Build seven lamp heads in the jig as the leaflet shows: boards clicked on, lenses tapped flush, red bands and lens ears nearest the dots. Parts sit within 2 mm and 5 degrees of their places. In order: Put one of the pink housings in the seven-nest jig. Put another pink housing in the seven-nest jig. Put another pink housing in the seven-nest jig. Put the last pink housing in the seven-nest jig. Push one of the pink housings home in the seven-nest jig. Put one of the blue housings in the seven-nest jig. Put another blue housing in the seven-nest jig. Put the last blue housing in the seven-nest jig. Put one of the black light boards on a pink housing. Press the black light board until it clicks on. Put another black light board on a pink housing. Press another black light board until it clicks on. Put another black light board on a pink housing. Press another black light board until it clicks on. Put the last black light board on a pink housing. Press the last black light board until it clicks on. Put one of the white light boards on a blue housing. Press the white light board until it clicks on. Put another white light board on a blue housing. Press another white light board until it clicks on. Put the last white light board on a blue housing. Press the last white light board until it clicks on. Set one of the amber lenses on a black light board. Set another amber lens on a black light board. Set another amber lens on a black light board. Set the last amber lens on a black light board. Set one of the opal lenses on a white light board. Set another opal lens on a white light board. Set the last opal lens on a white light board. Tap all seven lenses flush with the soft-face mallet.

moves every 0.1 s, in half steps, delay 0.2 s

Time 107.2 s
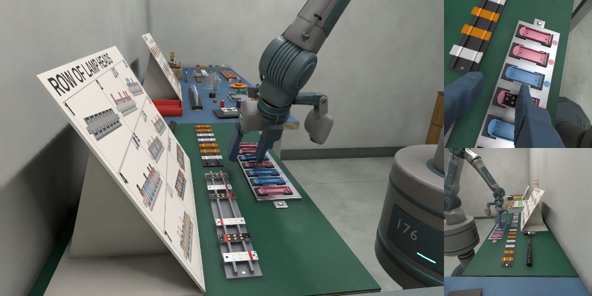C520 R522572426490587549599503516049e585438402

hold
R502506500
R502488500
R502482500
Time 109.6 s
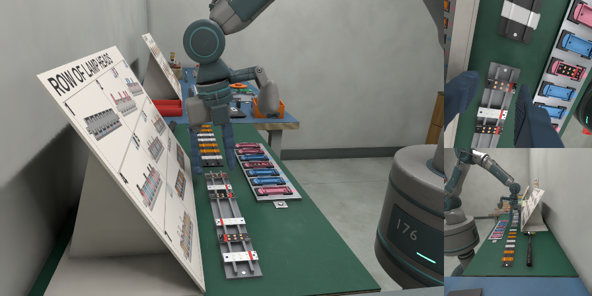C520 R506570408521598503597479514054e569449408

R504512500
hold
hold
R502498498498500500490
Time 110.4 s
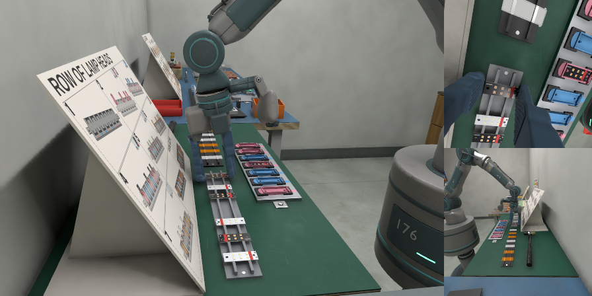C520 R506574408521598502597479514046e567451408

R502490498
R502486500
R502482500
R502484500
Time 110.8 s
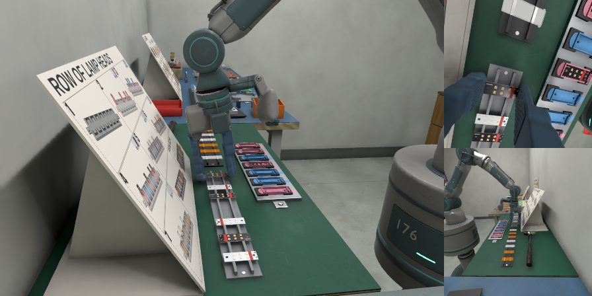C520 R506573408521598503597479514046e567451408

hold
R502494498
hold
hold
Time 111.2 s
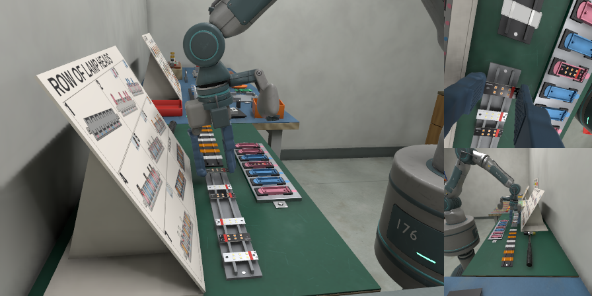C520 R506571408521598503597479514046e568450408

R502484500
R504474504
R513476519
R528488540500500502500
R546496573500500506500
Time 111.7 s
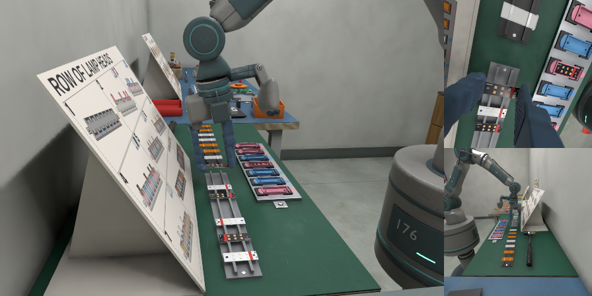C520 R506568409521598503597479514046e569449408

R560496600499502508500
R568496615499502508500
R568498615499500508500
R559498599500500506500
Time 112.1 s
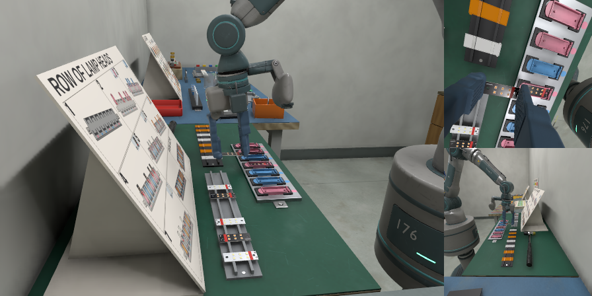C520 R516568425517599501598483513046e576443414

R546498574502500504500
R526506542
R513514517502500500500
R504522504
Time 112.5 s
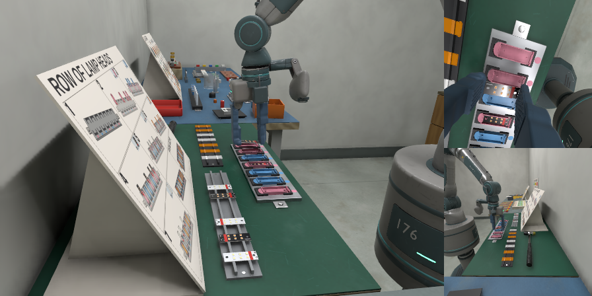C520 R526568443512599500598488514046e585439423

R502522500
R502514498
R502502498
hold
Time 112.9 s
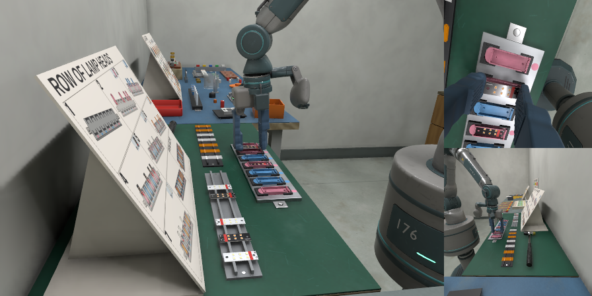C520 R527573445513599501598487513046e583440425

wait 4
R504498500500500500503
hold
R502488498
R502474498
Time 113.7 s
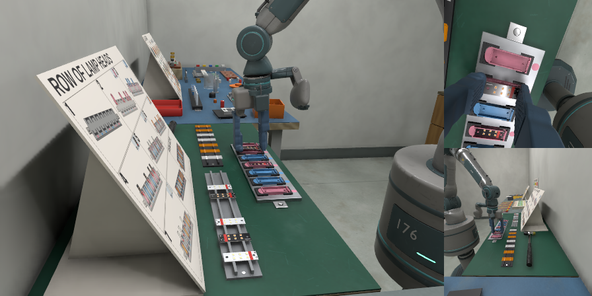C520 R527573445513599501598487513046e583440425

R502470498
R502482500
hold
hold
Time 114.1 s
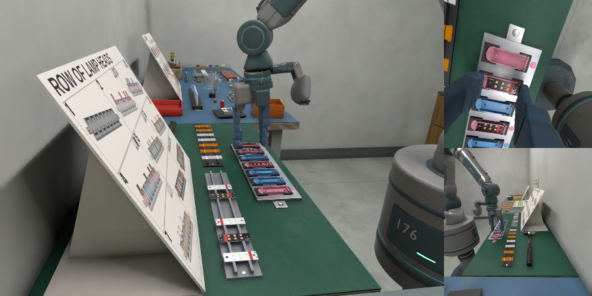C520 R527569445512599501598488513049e585439424

hold
R489496507505500508500
R472498518511498515500
R460498524516498520500
